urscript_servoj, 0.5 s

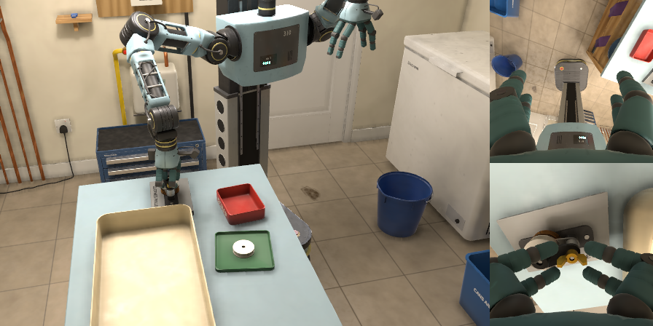R joints -1 114 -33 98 113 -55 28, 349 -548 69, 0 0 -100, 83 -56 0, 27, tips 19 -22 109, 19 21 109, -19 22 109, -19 -22 109. L joints 142 -3 -125 52 -29 100 -46, 475 2 421, 0 0 -100, 0 -100 0, 112, tips 19 66 131, 19 -66 131, -19 -66 131, -19 66 131. Torso joints 670. Base. Camera 1460 -1008 859, -72 47 -52, 54 84 0
servoj([-0.0172, 1.9906, -0.5815, 1.7188, 1.9779, -0.9640, 0.4929]) # right
rq_move(194) # right
set_thumb([0.019, -0.022, 0.109]) # right
set_index([0.019, 0.021, 0.109]) # right
set_middle([-0.019, 0.022, 0.109]) # right
set_ring([-0.019, -0.022, 0.109]) # right
servoj([2.4840, -0.0590, -2.1870, 0.9049, -0.5012, 1.7520, -0.8111]) # left
rq_move(0) # left
set_thumb([0.019, 0.066, 0.131]) # left
set_index([0.019, -0.066, 0.131]) # left
set_middle([-0.019, -0.066, 0.131]) # left
set_ring([-0.019, 0.066, 0.131]) # left
set_torso([0.670])
set_base([0.000, 0.000, 0.0000])

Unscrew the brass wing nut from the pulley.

servoj([-0.1908, 2.1224, -0.5457, 1.7216, 2.1621, -0.8399, 1.7104]) # right
rq_move(210) # right
set_thumb([0.019, -0.017, 0.109]) # right
set_index([0.019, 0.017, 0.109]) # right
set_middle([-0.019, 0.018, 0.109]) # right
set_ring([-0.019, -0.018, 0.109]) # right
servoj([2.4841, -0.0583, -2.1869, 0.9068, -0.5010, 1.7510, -0.8107]) # left
